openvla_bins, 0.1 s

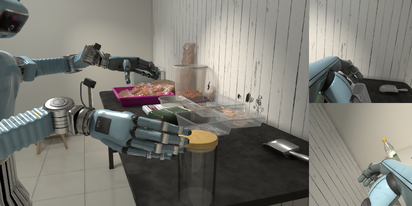R 21 61 553, 79 20 58, 57 8 -82, 108, tips 16 23 126, 25 155 127, 7 155 127, -11 156 122, -28 156 103. L -48 -106 1009, 43 79 -43, -88 26 -40, 108, tips 16 -23 126, 25 -155 127, 6 -155 127, -11 -156 122, -28 -156 103. Camera 406, -1 -97 -23

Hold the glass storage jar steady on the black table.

132 143 129 129 126 128 255 128 128 128 128 128 128 128 128 128 128 128 128 128 128 128 135 132 119 134 125 134 255 128 128 128 128 128 128 128 128 128 128 128 128 128 128 128
